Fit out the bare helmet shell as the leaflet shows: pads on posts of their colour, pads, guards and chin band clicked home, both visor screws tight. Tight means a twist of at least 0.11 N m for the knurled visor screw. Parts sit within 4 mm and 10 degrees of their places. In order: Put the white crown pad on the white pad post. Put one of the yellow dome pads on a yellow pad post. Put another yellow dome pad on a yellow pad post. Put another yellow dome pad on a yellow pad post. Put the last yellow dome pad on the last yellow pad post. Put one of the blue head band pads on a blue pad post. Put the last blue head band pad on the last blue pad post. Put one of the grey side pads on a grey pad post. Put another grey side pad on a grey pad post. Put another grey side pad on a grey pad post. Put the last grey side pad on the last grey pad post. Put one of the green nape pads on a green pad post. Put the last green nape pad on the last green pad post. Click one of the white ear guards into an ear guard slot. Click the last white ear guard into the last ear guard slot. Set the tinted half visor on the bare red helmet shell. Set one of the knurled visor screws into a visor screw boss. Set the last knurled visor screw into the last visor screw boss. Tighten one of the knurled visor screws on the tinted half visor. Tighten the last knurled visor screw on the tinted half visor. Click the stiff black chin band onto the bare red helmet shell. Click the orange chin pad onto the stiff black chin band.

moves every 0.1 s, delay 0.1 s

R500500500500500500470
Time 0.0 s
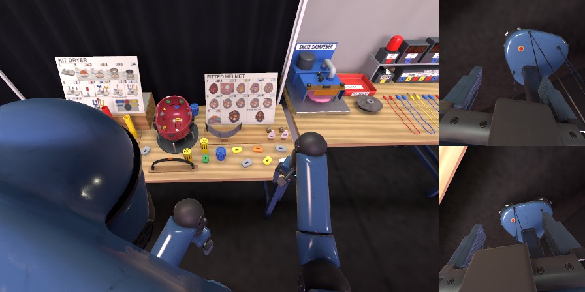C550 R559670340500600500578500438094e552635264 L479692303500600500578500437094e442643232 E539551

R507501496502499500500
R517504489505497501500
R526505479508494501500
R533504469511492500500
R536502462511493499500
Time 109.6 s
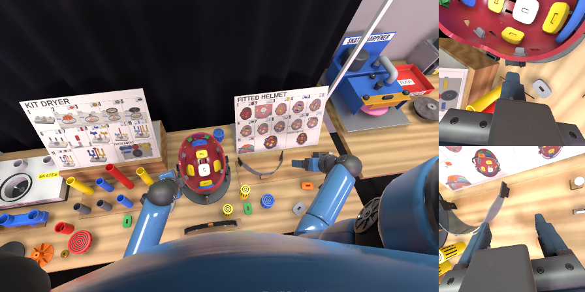C561 R588709343474585545597521515073e552653256 L455701321497587550535548419000e437650215 E492561

R562516496508507491500 L494514499504493497500
R558519492507508491500 L497509499
R553521489507508492500 L499503500501499500500
R544521487506508494500 L500500500
R533521487505508495500
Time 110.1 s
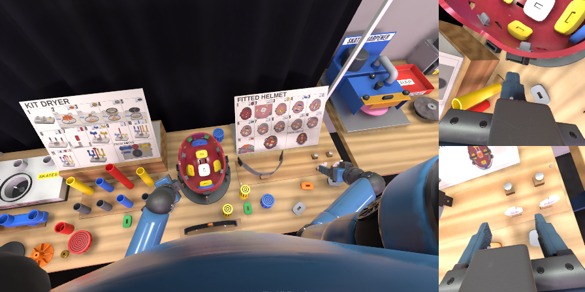C561 R620719340493580559600505504073e561652260 L452707321495583556547551428000e436649211 E492561

R521519490504506497500
R513516493502504498500
R506509496
hold
R500500500500501500500
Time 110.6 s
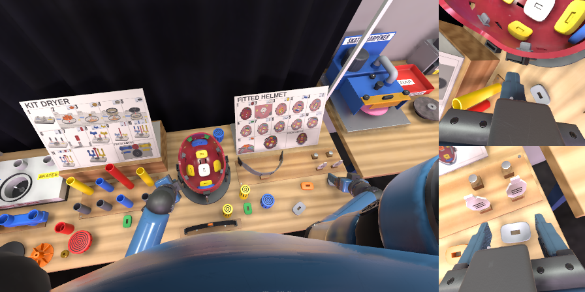C561 R631728335503577564600500495073e565651262 L452707321495583556546551428000e436649211 E492561

hold
R500502500
R500511500500501500500
R500519500501502500500
R500519501
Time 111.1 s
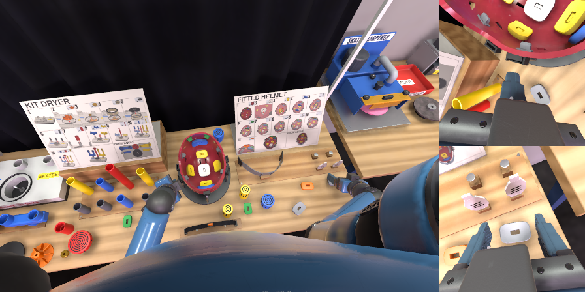C561 R631730335504577564600500494073e566651262 L452707321495583556546551428000e436649211 E492561

R501515500
R500508500
hold
hold
hold
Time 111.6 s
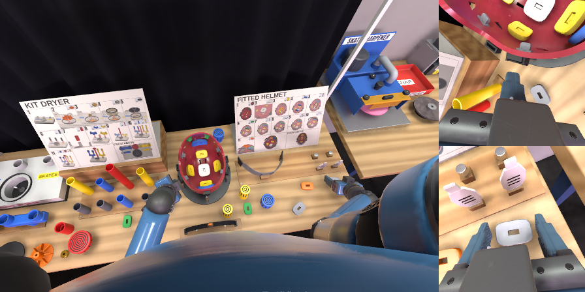C561 R631737335504576565600500493073e569650264 L452707321495583556546551428000e436649211 E492561

R500500499500500500460
R500500500500500500460
R500500500500500500460
R500500500500500500460
R500500500500500500490
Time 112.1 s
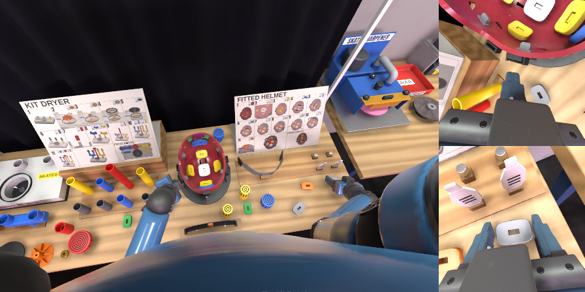C561 R631737335505576565600500493060e569650264 L452707321495583556546551428000e436649211 E492561

R500500500500500500490
R500498500500500500490 L500502499
R497490499500501501500 L496509498500501500500
R491481499500501504500 L493516497
R475477499501502511500 L498516499
R459477500501503518500 L504512502500499500500
